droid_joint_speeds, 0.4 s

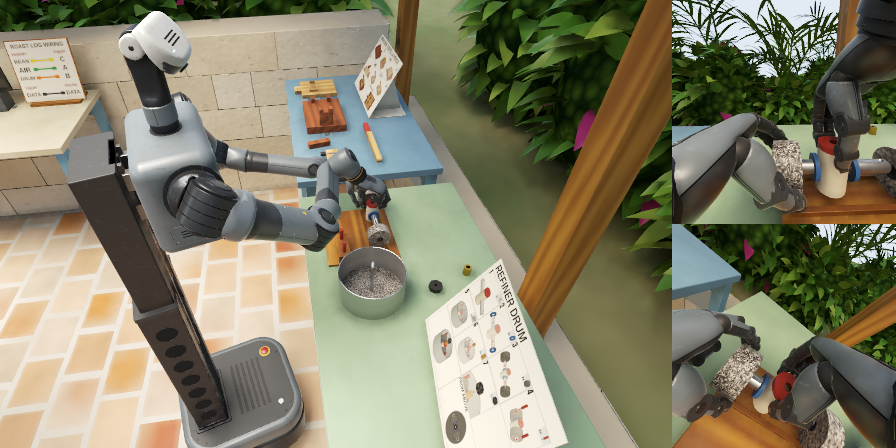R joints 54 6 -69 65 16 -80 90, 620 86 91, -2 0 -100, 96 -29 -2, 35, tips 17 20 124, 26 71 125, 6 72 124, -14 43 56. L joints 12 34 -28 88 64 -16 12, 636 153 68, 27 -66 -70, -94 -2 -34, 72, tips 16 -1 124, 27 -87 125, 6 -92 125, -14 -43 56. Torso joints 793. Base. Camera 84 -892 1011, 28 68 -67, 92 -39 -2

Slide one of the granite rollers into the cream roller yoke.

[-0.02, -0.03, -0.03, -0.08, -0.02, 0.06, 0.02, 0.79, 0.000, 0.000, 0.000, 0.000, 0.000, 0.000, 0.000, 0.000, 0.000, 0.000, 0.000, 0.000, -0.04, -0.14, -0.01, -0.02, -0.19, 0.03, 0.04, 0.40, 0.000, 0.000, 0.000, 0.000, 0.000, 0.000, 0.000, 0.000, 0.000, 0.000, 0.000, 0.000, 0.000, 0.000, 0.000, 0.000]
